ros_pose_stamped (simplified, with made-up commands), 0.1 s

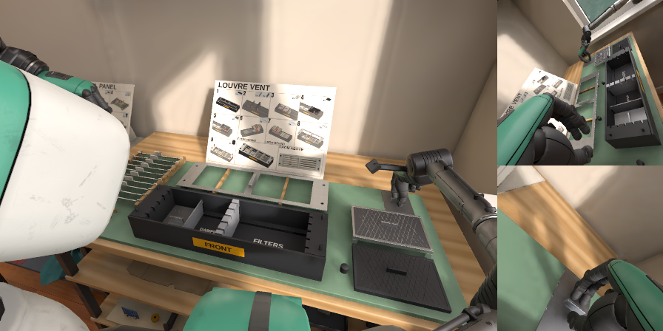R 650 -547 31, 6 -15 -99, 98 -15 8, 15, tips 15 32 124, 23 62 125, 6 62 126, -10 40 66, -21 39 60. L 513 202 267, 5 -20 -98, -26 94 -20, 14, tips 15 -32 124, 24 -61 126, 7 -61 125, -10 -40 66, -21 -39 59. Base. Camera 24 -216 499, 84 12 -52, 14 -99 -1
right_pose: {position: {x: 0.6503, y: -0.5466, z: 0.0305}, orientation: {x: 0.759, y: 0.646, z: -0.026, w: 0.077}}
right_gripper: {position: 0.0145}
right_thumb: {thumb_x: 0.0150, thumb_y: 0.0321, thumb_z: 0.1238}
right_index: {index_x: 0.0235, index_y: 0.0617, index_z: 0.1252}
right_middle: {middle_x: 0.0060, middle_y: 0.0615, middle_z: 0.1258}
right_ring: {ring_x: -0.0098, ring_y: 0.0400, ring_z: 0.0659}
right_little: {little_x: -0.0214, little_y: 0.0392, little_z: 0.0596}
left_pose: {position: {x: 0.5133, y: 0.2017, z: 0.2666}, orientation: {x: -0.132, y: 0.986, z: -0.101, w: 0.011}}
left_gripper: {position: 0.0138}
left_thumb: {thumb_x: 0.0151, thumb_y: -0.0324, thumb_z: 0.1243}
left_index: {index_x: 0.0235, index_y: -0.0614, index_z: 0.1257}
left_middle: {middle_x: 0.0066, middle_y: -0.0610, middle_z: 0.1255}
left_ring: {ring_x: -0.0102, ring_y: -0.0401, ring_z: 0.0659}
left_little: {little_x: -0.0212, little_y: -0.0388, little_z: 0.0593}
base: {forward: 0.0000, left: 0.0000, turn_left: 0.000}

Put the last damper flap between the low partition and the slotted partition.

right_pose: {position: {x: 0.6506, y: -0.5465, z: 0.0311}, orientation: {x: 0.759, y: 0.646, z: -0.026, w: 0.078}}
right_gripper: {position: 0.0094}
right_thumb: {thumb_x: 0.0150, thumb_y: 0.0351, thumb_z: 0.1238}
right_index: {index_x: 0.0235, index_y: 0.0577, index_z: 0.1252}
right_middle: {middle_x: 0.0060, middle_y: 0.0555, middle_z: 0.1248}
right_ring: {ring_x: -0.0098, ring_y: 0.0401, ring_z: 0.0660}
right_little: {little_x: -0.0211, little_y: 0.0392, little_z: 0.0590}
left_pose: {position: {x: 0.5132, y: 0.2019, z: 0.2663}, orientation: {x: -0.132, y: 0.986, z: -0.101, w: 0.011}}
left_gripper: {position: 0.0139}
left_thumb: {thumb_x: 0.0150, thumb_y: -0.0322, thumb_z: 0.1244}
left_index: {index_x: 0.0235, index_y: -0.0615, index_z: 0.1257}
left_middle: {middle_x: 0.0066, middle_y: -0.0609, middle_z: 0.1255}
left_ring: {ring_x: -0.0103, ring_y: -0.0408, ring_z: 0.0652}
left_little: {little_x: -0.0208, little_y: -0.0389, little_z: 0.0593}
